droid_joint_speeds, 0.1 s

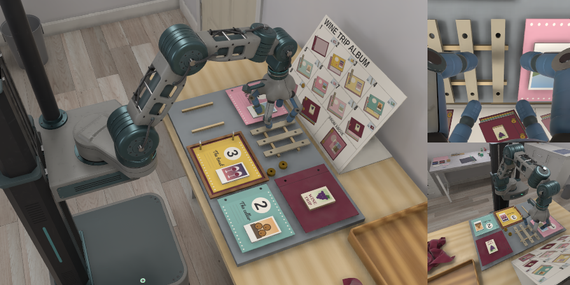R joints 58 -64 28 84 0 66 -40, 590 -96 93, 4 1 -100, 69 72 3, 77, tips 0 -48 157, 49 0 157, 0 48 158, -48 0 157. Torso joints 504. Base. Camera 59 -1006 1111, 23 63 -74, 94 -35 0

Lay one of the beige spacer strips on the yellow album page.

[-0.06, 0.06, 0.07, -0.08, 0.02, 0.08, -0.02, 0.52, 0.000, 0.000, 0.000, 0.000, 0.000, 0.000, 0.000, 0.000, 0.000, 0.000, 0.000, 0.000, 0.000, 0.000, 0.000, 0.00]
